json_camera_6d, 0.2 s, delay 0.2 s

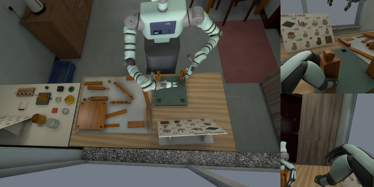R 234 -79 1022, 66 -20 72, 75 24 -61, 48, tips 13 9 104, 17 69 105, 3 69 105. L 352 -158 1211, -59 26 76, 3 -94 34, 26, tips 14 -16 105, 13 -55 105, 3 -55 105. Base. Camera 2007, -12 -37 -92
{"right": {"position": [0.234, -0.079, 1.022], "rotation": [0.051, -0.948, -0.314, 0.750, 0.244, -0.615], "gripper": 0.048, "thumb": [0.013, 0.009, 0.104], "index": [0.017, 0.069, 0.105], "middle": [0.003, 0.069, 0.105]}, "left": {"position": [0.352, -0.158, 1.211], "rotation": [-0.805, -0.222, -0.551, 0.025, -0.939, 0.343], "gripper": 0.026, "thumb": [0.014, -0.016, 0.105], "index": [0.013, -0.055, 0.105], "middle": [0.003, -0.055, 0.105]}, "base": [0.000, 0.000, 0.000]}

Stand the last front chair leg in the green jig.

{"right": {"position": [0.234, -0.080, 1.022], "rotation": [0.051, -0.948, -0.314, 0.750, 0.244, -0.615], "gripper": 0.048, "thumb": [0.012, 0.008, 0.105], "index": [0.017, 0.069, 0.105], "middle": [0.003, 0.070, 0.105]}, "left": {"position": [0.352, -0.157, 1.215], "rotation": [-0.800, -0.271, -0.535, 0.061, -0.924, 0.377], "gripper": 0.011, "thumb": [0.019, -0.050, 0.092], "index": [0.016, -0.033, 0.096], "middle": [0.004, -0.044, 0.100]}, "base": [0.000, 0.000, 0.000]}
